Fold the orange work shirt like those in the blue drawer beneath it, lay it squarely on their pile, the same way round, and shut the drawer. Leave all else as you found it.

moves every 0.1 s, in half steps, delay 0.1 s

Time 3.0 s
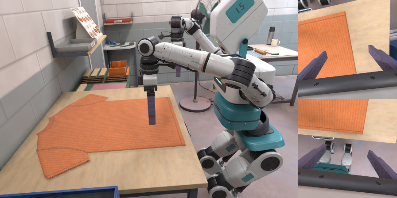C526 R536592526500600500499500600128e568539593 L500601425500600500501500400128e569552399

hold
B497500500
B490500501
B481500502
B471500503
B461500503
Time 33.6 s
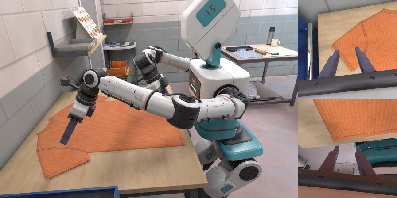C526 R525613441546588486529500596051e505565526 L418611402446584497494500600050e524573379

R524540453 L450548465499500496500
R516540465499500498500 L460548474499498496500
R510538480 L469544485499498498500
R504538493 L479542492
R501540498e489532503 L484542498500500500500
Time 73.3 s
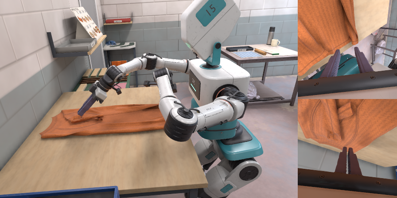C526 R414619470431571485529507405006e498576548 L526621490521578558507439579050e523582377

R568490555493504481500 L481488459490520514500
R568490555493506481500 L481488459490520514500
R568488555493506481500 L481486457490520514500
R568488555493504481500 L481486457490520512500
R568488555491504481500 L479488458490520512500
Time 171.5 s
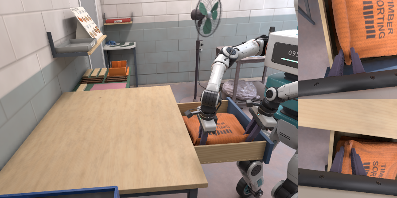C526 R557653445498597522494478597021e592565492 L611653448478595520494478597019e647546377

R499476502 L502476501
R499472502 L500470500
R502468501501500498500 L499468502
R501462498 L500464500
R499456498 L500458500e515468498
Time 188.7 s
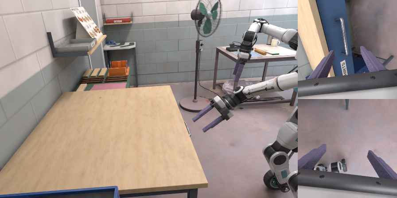C526 R638620569484599505529500596128e691547627 L563650478424565495564576504101e651567428

L555472482501500490527
L558472479501500490500
L563472476500500492500e510456459
L566470473500500492500
L569470470498500491500
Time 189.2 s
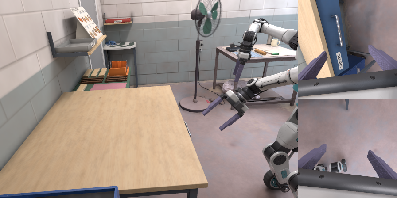C526 R638620569484599505529500596128e691547627 L578642473428570496570572504128e653558418

L571468468499498489500
L574468465501498490500
L579468462500500492500
L570472466500500492500e529462458
L551480475e521472471
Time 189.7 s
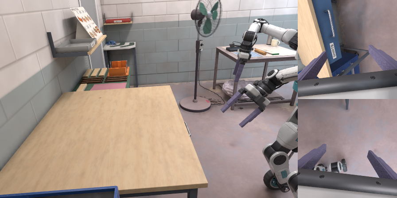C526 R638620569484599505529500596128e691547627 L600632463434575497575566505128e661545401

L529490485499500496500
L512496495
hold
hold
hold
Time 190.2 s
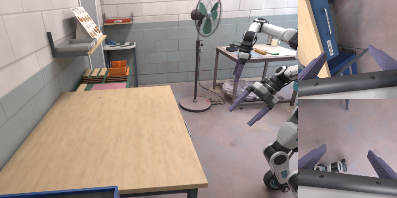C526 R638620569484599505529500596128e691547627 L604631461436577496576564504128e663544399

hold
hold
hold
hold
hold
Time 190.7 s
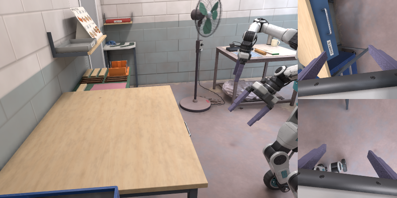C526 R638620569484599505529500596128e691547627 L604631461436577496577564504128e663544399

hold
hold
hold
hold
hold
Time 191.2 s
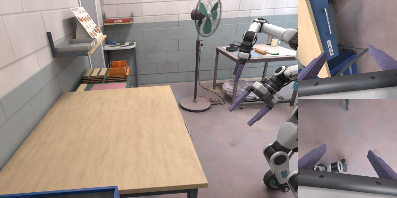C526 R638620569484599505529500596128e691547627 L604631461436577496577564504128e663544399

done
